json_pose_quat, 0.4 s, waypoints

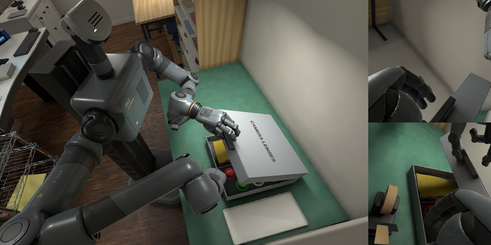R 440 -269 949, -5 -16 -99, 28 94 -17, 44, tips 17 17 124, 26 77 125, 6 77 125, -13 40 67. L 490 -91 1016, 65 -19 -74, -69 28 -67, 42, tips 17 -18 123, 26 -76 125, 6 -76 125, -13 -40 67. Base. Camera 476 -449 1599, -22 55 -80, 97 19 -13
{"right": {"position": [0.440, -0.269, 0.949], "rotation": [0.012, -0.144, -0.986, 0.085], "gripper": 0.044, "thumb": [0.017, 0.017, 0.124], "index": [0.026, 0.077, 0.125], "middle": [0.006, 0.077, 0.125], "ring": [-0.013, 0.040, 0.067]}, "left": {"position": [0.490, -0.091, 1.016], "rotation": [0.227, -0.530, 0.767, -0.281], "gripper": 0.042, "thumb": [0.017, -0.018, 0.123], "index": [0.026, -0.076, 0.125], "middle": [0.006, -0.076, 0.125], "ring": [-0.013, -0.040, 0.067]}, "base": [0.000, 0.000, 0.000]}

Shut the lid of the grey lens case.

{"left": {"position": [0.466, -0.101, 0.968], "rotation": [0.231, -0.522, 0.770, -0.285], "gripper": 0.043, "thumb": [0.016, -0.018, 0.123], "index": [0.026, -0.077, 0.125], "middle": [0.006, -0.077, 0.125]}}
